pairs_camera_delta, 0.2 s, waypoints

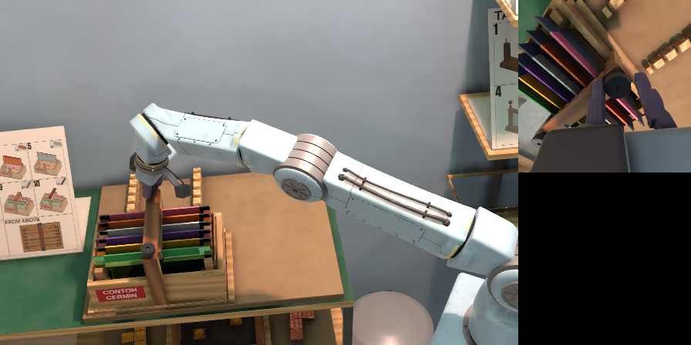R -239 41 1518, -19 65 73, 45 -61 66, 35. Base. Camera 1218, -7 -75 -66

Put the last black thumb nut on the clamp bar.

position x=+0 y=+0 z=+0 grip=+9 | base forward=+0 left=+0 turn_left=+0.0
